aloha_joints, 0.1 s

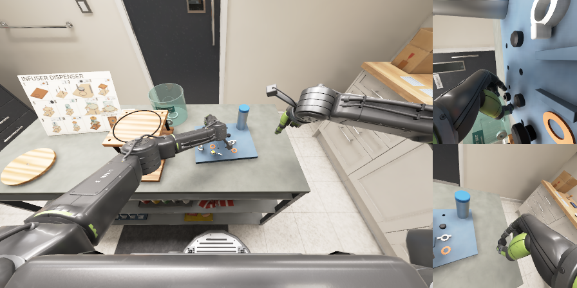R joints 99 57 -100 123 55 -84 106, 482 -238 211, 9 14 -99, 83 -55 0, 8, tips 16 30 124, 16 61 126, 6 45 63, -10 43 56, -22 41 51. L joints 64 2 -89 54 7 -67 33, 658 62 29, 34 66 -67, -89 46 0, 21, tips 15 -22 124, 15 -73 126, 6 -44 74, -10 -40 66, -22 -39 59. Torso joints 458. Base. Head 0 52. Camera 99 -2 600, 62 0 -78, 0 -100 0
[1.115, 0.037, -1.562, 0.951, 0.130, -1.174, 0.570, 0.22, 0.015, -0.022, 0.124, 0.015, -0.073, 0.126, 0.006, -0.044, 0.074, -0.010, -0.040, 0.066, -0.022, -0.039, 0.059, 1.735, 1.003, -1.742, 2.152, 0.960, -1.468, 1.842, 0.08, 0.016, 0.030, 0.124, 0.016, 0.061, 0.126, 0.006, 0.045, 0.063, -0.010, 0.043, 0.056, -0.022, 0.041, 0.051, 0.458, 0.000, 0.000, 0.000, 0.001, 0.899]

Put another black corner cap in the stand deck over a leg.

[1.114, 0.037, -1.562, 0.950, 0.132, -1.173, 0.569, 0.14, 0.015, -0.027, 0.124, 0.015, -0.067, 0.126, 0.006, -0.044, 0.074, -0.010, -0.040, 0.066, -0.021, -0.039, 0.059, 1.735, 1.003, -1.742, 2.152, 0.960, -1.468, 1.842, 0.00, 0.016, 0.040, 0.121, 0.017, 0.050, 0.123, 0.006, 0.044, 0.063, -0.011, 0.043, 0.056, -0.021, 0.041, 0.051, 0.458, 0.000, 0.000, 0.000, 0.000, 0.898]
